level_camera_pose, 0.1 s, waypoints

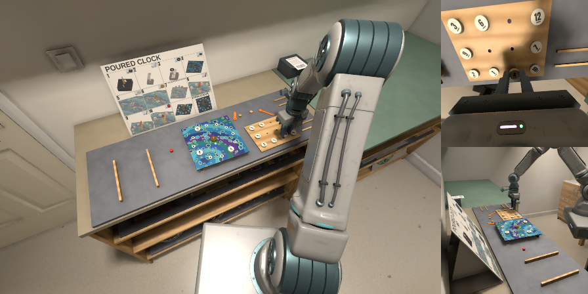R 273 639 548, 0 100 0, 91 0 42, 22. Base. Camera 697, 0 80 59, 100 0 0
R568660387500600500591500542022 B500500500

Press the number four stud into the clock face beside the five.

R562652386500600499591500542015
